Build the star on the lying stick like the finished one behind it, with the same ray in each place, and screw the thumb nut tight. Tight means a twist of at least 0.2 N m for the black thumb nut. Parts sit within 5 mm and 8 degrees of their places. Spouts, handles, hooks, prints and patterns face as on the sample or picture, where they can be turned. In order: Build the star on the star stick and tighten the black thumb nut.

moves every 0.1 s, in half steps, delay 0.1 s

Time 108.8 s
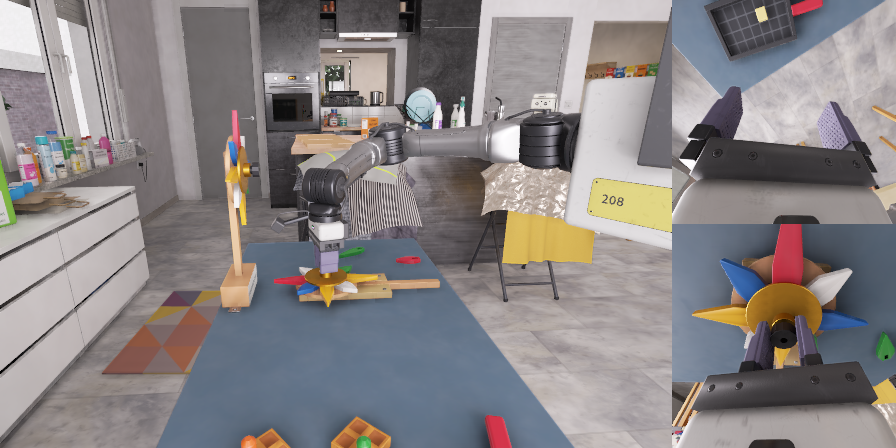C517 R490587448500600500480500598029e532526517 L572531304476595520561499579094e653520269

R500500500500606500500
R500500500500608500500
R500500500500608500500
R500500500500606500500
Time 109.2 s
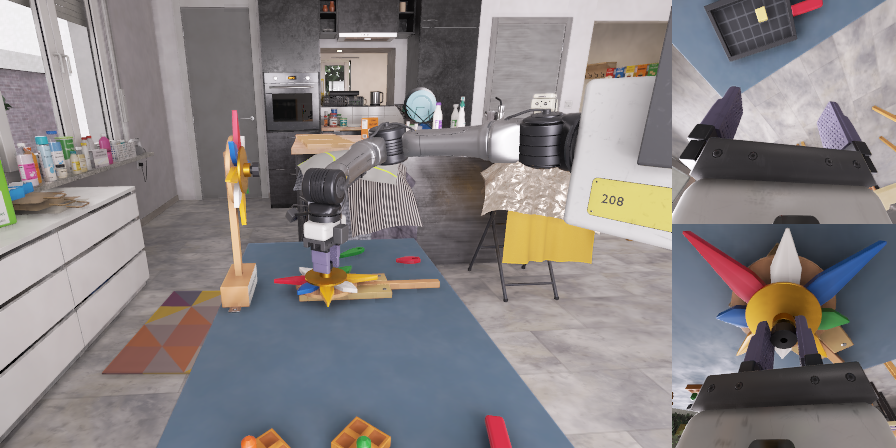C517 R490587448500600500558500582029e532526517 L572531304476595520561499579094e653520269

R500500500500606500500
R500500500500606500500e499496499
R500500500500608500500
R500500500500600500510
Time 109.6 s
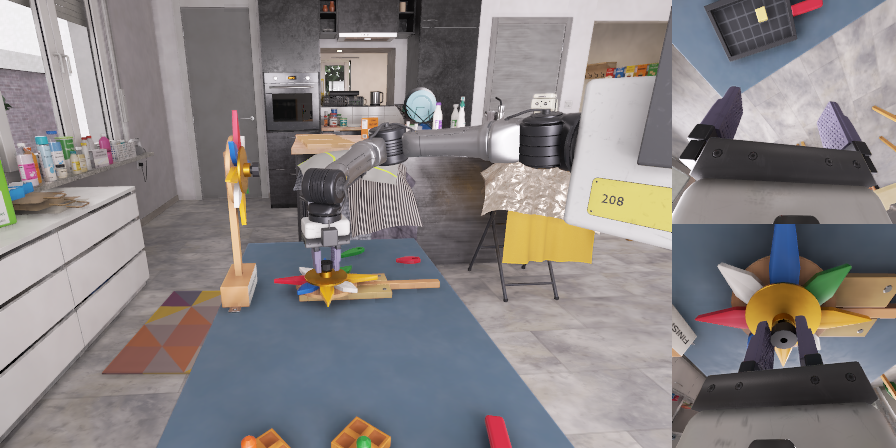C517 R490587448500600500599500514029e532527517 L572531304476595520561499579094e653520269

R500500500500562500507
hold
hold
hold
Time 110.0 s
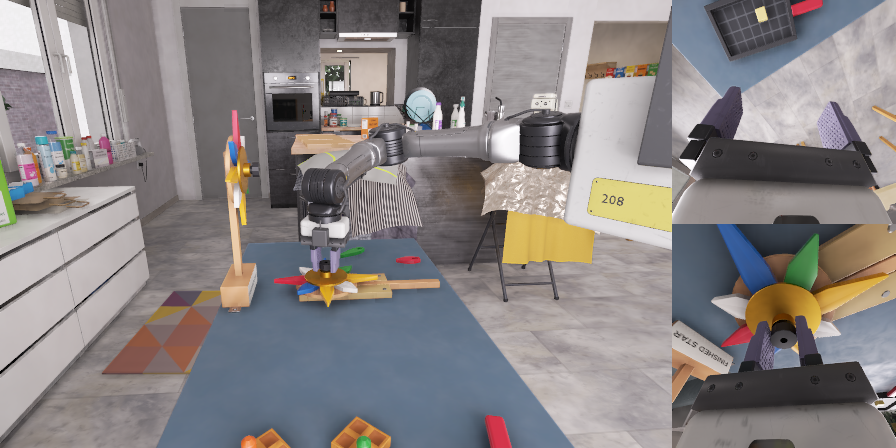C517 R490587448500600500597500476032e532527517 L572531304476595520561499579094e653520269

R501500501500500500500
R500500500500492500500
R500500500500454500500
R500500500500414500500
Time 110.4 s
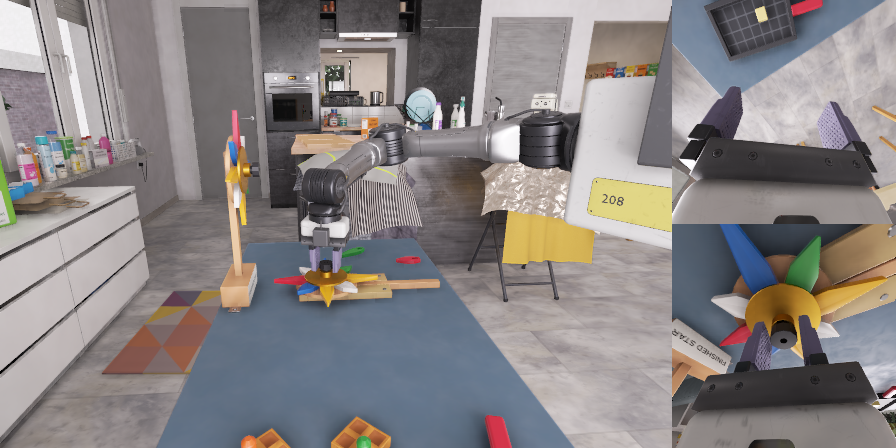C517 R490587448500600500599500484036e532527517 L572531305476595520561499579094e653520269

R500500500500398500500
R500500500500394500500e499496499
R500500500500392500500
R500500500500392500500
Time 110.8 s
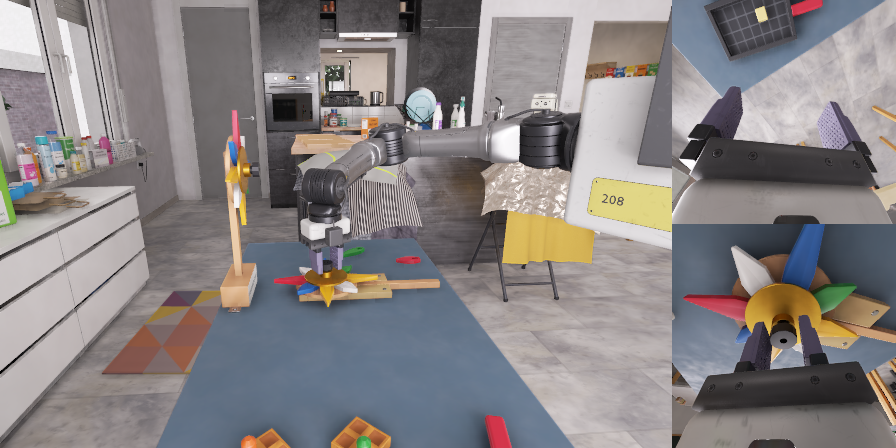C517 R490587448500600500582500557036e532527517 L572531304476595520561499579094e653520269

R500500500500394500500
R500500500500394500500e499496499
R500500500500392500500
R500500500499392501500
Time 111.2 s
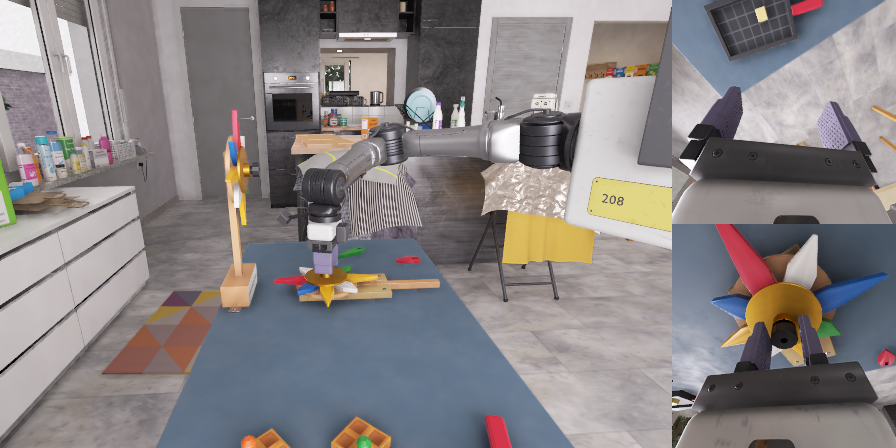C517 R490587448500600500514499599036e532527517 L572531304476595520561499579094e653520269

R500500500499394501500
R500500500500394500500
R500500500500394500500e497492497
R500500500500394500500
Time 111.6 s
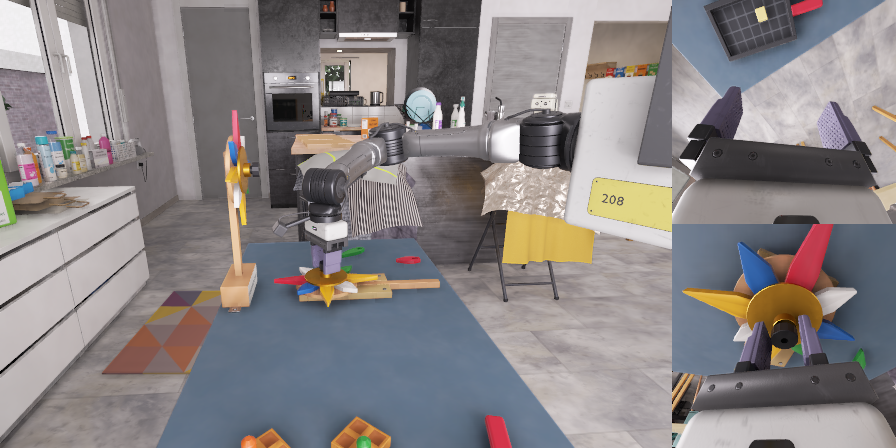C517 R490587448500600500430500572036e532526517 L572531304476595520561499579094e653520269

R500498500500392500500
R500500500500392500500
R500500500500394500500
R500500500500394500500
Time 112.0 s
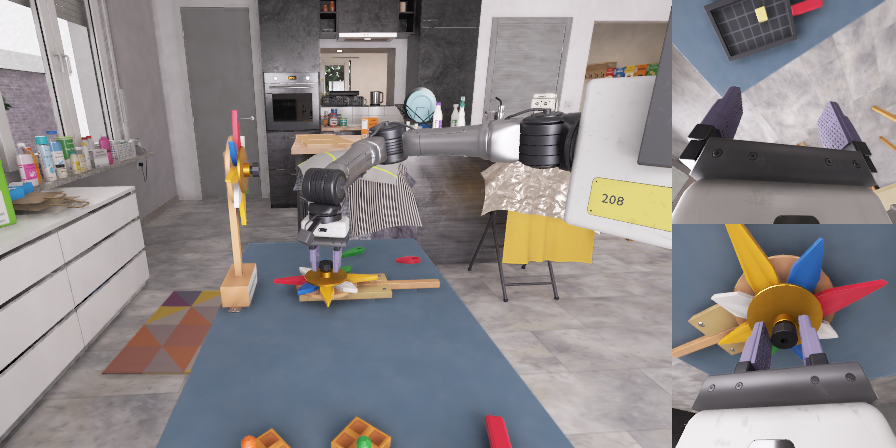C517 R490587448500600500400500508036e532526517 L572531305476595520561499579094e653520269

R500500500500392500500
R500500500500392500500e497494497
R500500500500394500500
R500500500500394500500
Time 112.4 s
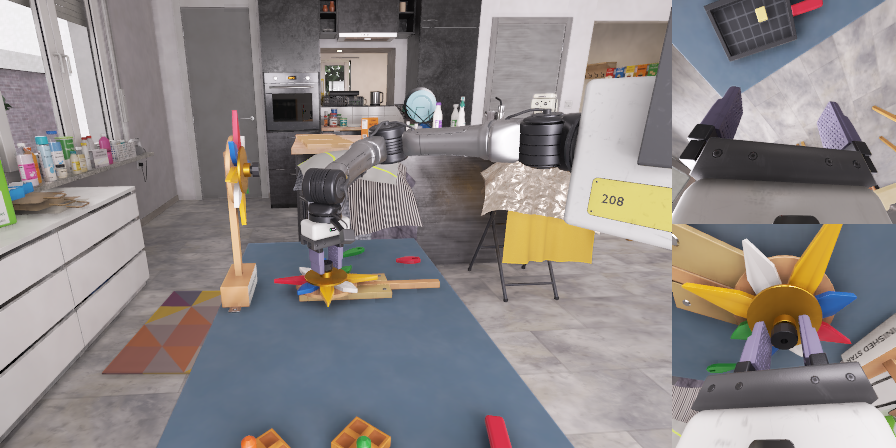C517 R490587448500600500426500433036e532526517 L572531304476595520561499579094e653520269

R500500500500394500500
R500500500500394500500
R500500500500394500500
R500500500500392500500e499494499
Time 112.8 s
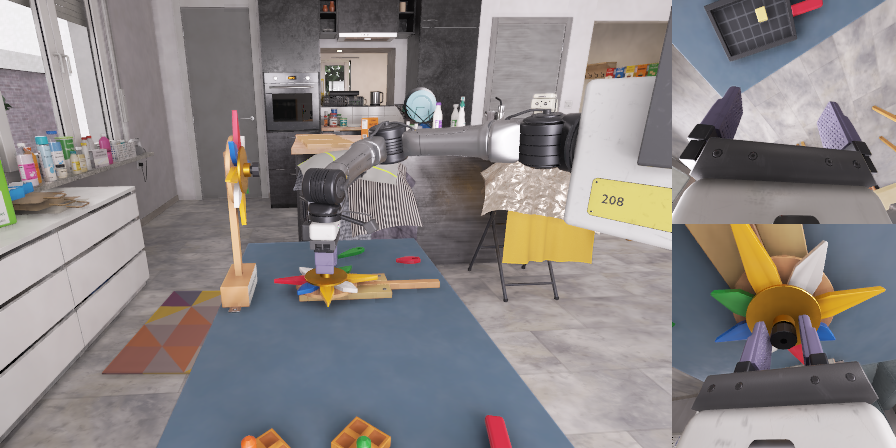C517 R490587448500600500498500400036e532526517 L572531304476595520561499579094e653520269

R500500500500392500500
R500500500500398500500
R500502500500422500500
R500500500500452500500
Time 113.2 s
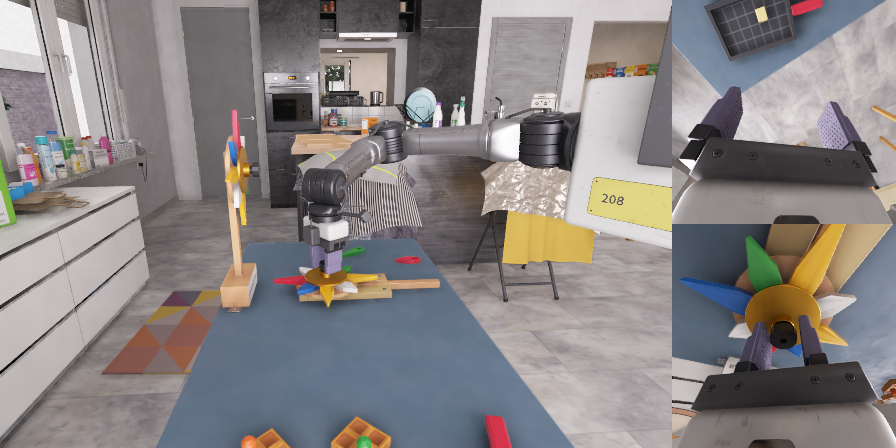C517 R490587448500600500568500427036e532525517 L572531305476595520561499579094e653520269

R500500500500476500500
hold
hold
R500500500500502500490
